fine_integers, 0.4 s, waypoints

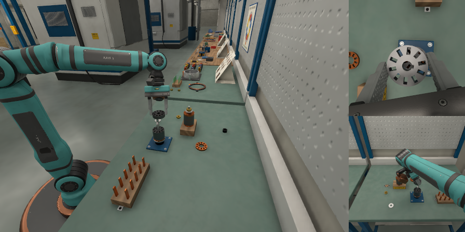R 479 278 189, 19 -38 -91, -89 -45 0, 58. Camera 829 -254 555, -38 76 -52, 90 43 -3
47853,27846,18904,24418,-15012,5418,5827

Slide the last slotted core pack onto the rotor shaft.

47135,27226,16570,24912,-14348,5520,5053
